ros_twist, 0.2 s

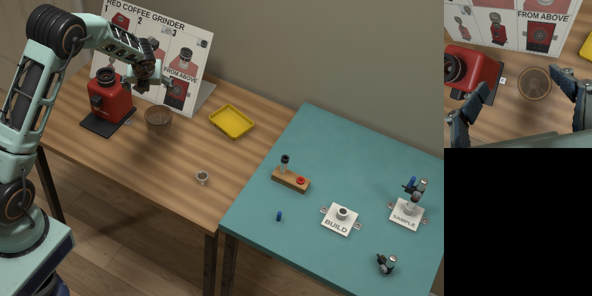R 647 56 972, 41 25 -88, 47 -88 -3, 113. Base. Camera -372 -720 2177, 58 29 -76, 49 -87 4

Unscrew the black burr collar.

twist: {linear: {x: -0.012, y: 0.096, z: 0.102}, angular: {x: -0.34, y: 0.61, z: -0.02}}
gripper: {position: 0.113}
cmd_vel: {linear: {x: 0.000, y: 0.000}, angular: {z: 0.00}}
